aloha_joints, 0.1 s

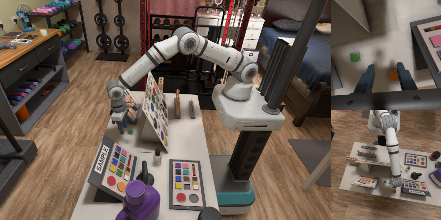R joints -17 60 69 3 57 -153, 688 203 913, -9 1 -100, 20 98 -1, 40. Torso joints 594. Camera 553 981 1607, -7 -80 -59, -100 5 5
[-0.299, 1.039, 1.199, 0.048, 0.987, -2.666, 0.37, 0.594]

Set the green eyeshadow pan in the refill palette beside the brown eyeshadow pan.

[-0.232, 1.030, 1.289, 0.048, 0.915, -2.731, 0.37, 0.594]
